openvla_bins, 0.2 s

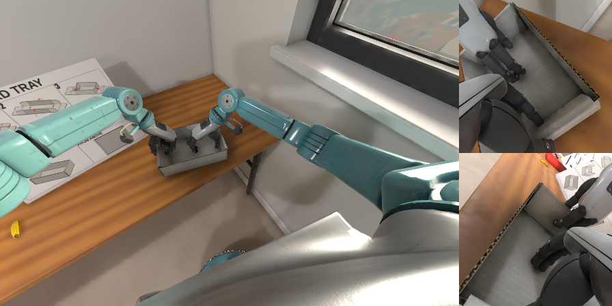R -93 -21 639, -1 57 82, -98 16 -12, 65, tips 16 5 124, 21 85 125, 4 85 125. L -241 -3 596, -34 65 68, -85 9 -52, 11, tips 15 -26 124, 17 -60 124, 6 -43 67. Base. Camera 527, 0 -57 -82

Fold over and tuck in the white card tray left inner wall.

128 128 128 128 128 128 171 128 128 128 128 128 128 128 128 128 126 128 127 128 128 128 1 128 128 128 128 128 128 128 128 127 128 128 128
